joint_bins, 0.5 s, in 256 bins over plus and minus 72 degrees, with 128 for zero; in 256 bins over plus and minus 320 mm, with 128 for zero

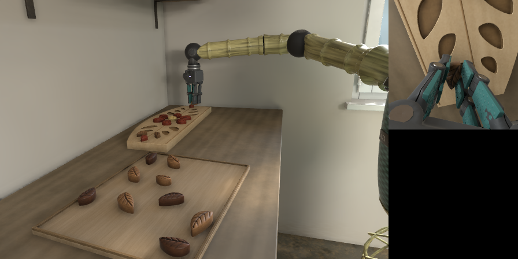R joints 112 57 61 65 106 85 -51, 844 -637 81, 0 2 -100, 83 -56 -1, 19. Torso joints 478. Base. Camera 466 766 362, 25 -92 -29, -97 -26 -2

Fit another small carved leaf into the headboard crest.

127 128 128 125 128 128 126 22 128 128 128 128
